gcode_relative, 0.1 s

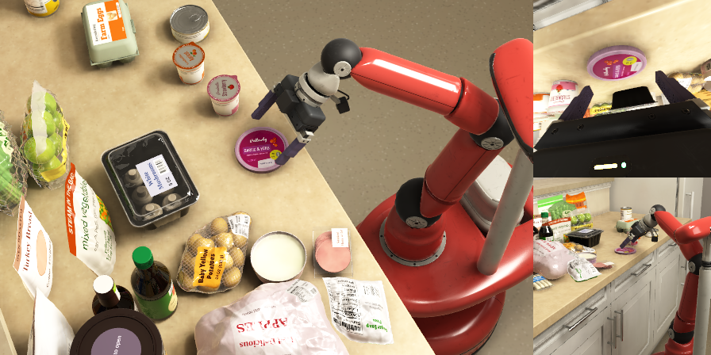R 384 -110 959, 68 -4 -73, 5 100 0, 110. Camera 780 805 2428, -20 -48 -85, -89 44 -4

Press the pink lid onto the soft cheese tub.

G91 G1 X0.1 Y-0.5 Z-0.1
